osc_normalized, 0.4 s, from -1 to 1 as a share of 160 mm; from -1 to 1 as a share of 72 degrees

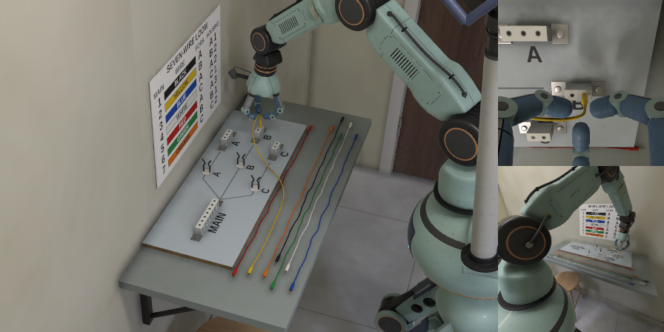R 549 -233 75, 8 0 -100, -49 -87 -4, 20, tips 0 -18 133, 16 9 132, -16 9 132. Base. Camera -9 1444 1254, 26 -75 -61, -94 -34 2

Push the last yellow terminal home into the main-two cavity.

[-0.136, 0.470, 0.246, -0.011, 0.006, 0.196, 0.71, 0.000, 0.000, 0.000, 0.000, 0.000, 0.000, 0.000, 0.000, 0.000, 0.000, 0.000, 0.000]
